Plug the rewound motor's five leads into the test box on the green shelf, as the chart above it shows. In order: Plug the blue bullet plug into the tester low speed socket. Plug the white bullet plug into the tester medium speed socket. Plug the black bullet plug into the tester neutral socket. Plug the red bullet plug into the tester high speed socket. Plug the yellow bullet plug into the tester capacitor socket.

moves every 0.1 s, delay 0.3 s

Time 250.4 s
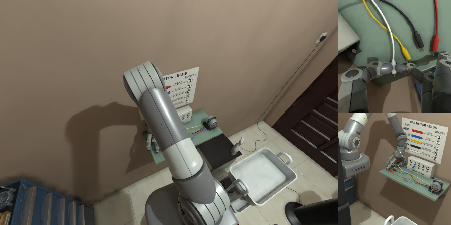C547 R477708383490599496488495401003t500484657i530609670m500510660r470594676e485557331

R533480490485518511500e540496513
R534485494484518511500
R535489498484519512500
R535493503484519512500
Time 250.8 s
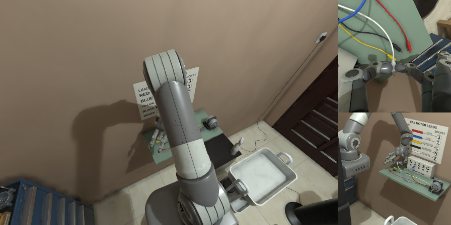C547 R489696375474595483467475409003t500484657i530608670m500510660r470594676e500549331

R534497508485519512500
R533501514485519511500
R533505520485518511500
R531510529485518511500
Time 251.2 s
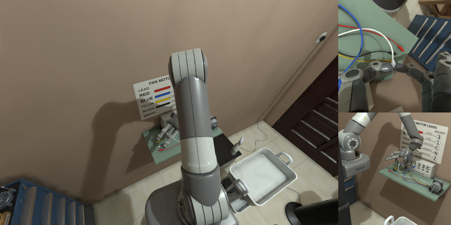C547 R503691374453584474450450430003t500484657i530608670m500510660r470594676e516552339

R527515536486518511500
R519517538489514509500
R512516538493510506500
R504513532497506503500
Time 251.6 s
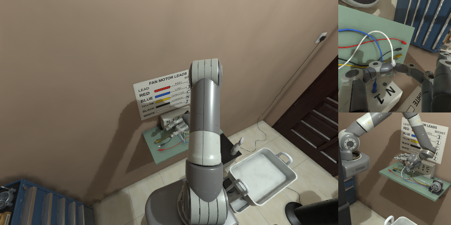C547 R517692383433569473444429459003t500484657i530608670m500510660r470594676e533565351

R499510524
R496506516
R497503509
R499502504
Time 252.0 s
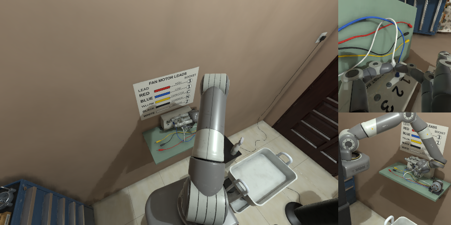C547 R522698398423559476446419477003t500484657i530608670m500510660r470594676e545582359

hold
R500500500
hold
hold
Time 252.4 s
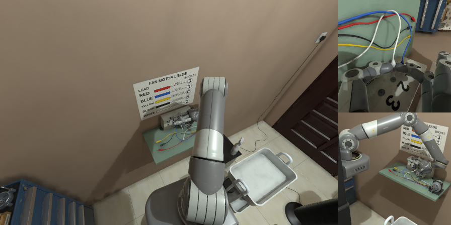C547 R521700403423559477446419477003t500484657i530608670m500510660r470594676e546586360

hold
R499499503497502499500
R497499506494504497500
R496500507495503498500
R497500506
